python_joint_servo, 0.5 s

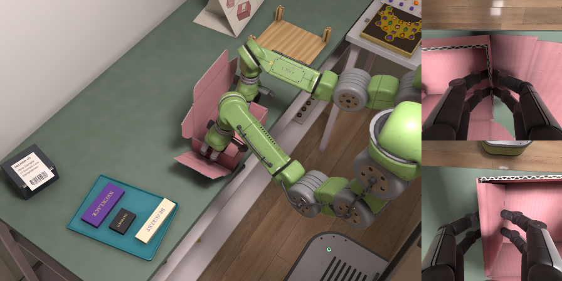R joints -11 13 47 39 138 123 54, 579 -100 35, 0 0 -100, -7 100 0, 28, tips 19 -21 145, 18 23 145, -18 23 146, -18 -21 145. L joints -11 6 28 79 133 124 56, 564 116 46, 22 1 -97, 1 100 1, 0, tips 19 5 146, 18 -8 146, -18 -6 145, -18 8 146. Torso joints 709. Base. Camera 58 916 1365, 33 -51 -80, -82 -57 3
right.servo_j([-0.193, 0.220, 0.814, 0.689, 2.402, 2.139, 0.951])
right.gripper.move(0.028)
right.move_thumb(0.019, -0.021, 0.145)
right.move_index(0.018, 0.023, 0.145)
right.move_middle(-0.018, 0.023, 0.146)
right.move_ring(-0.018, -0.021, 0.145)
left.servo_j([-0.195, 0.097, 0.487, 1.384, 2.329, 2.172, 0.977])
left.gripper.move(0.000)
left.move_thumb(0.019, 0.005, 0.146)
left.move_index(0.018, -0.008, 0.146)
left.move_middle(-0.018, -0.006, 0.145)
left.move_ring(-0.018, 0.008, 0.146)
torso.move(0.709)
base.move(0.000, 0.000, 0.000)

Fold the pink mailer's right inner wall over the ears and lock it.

right.servo_j([-0.178, 0.215, 0.820, 0.690, 2.398, 2.142, 0.934])
right.gripper.move(0.004)
right.move_thumb(0.019, -0.011, 0.143)
right.move_index(0.018, 0.008, 0.142)
right.move_middle(-0.018, 0.007, 0.141)
right.move_ring(-0.018, -0.006, 0.142)
left.servo_j([-0.195, 0.098, 0.481, 1.383, 2.336, 2.160, 0.983])
left.move_thumb(0.018, -0.006, 0.140)
left.move_index(0.018, 0.008, 0.138)
left.move_middle(-0.018, 0.007, 0.139)
left.move_ring(-0.018, -0.008, 0.138)
